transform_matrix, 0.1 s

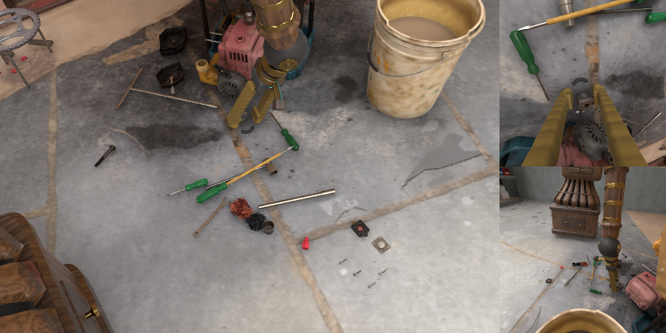R 830 401 35, -16 33 -93, -96 17 23, 48. Camera 432 -293 983, 28 48 -83, 83 -56 -5
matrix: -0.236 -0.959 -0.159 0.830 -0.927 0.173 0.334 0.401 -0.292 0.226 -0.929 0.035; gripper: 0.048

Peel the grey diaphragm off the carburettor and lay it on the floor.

gripper: 0.032
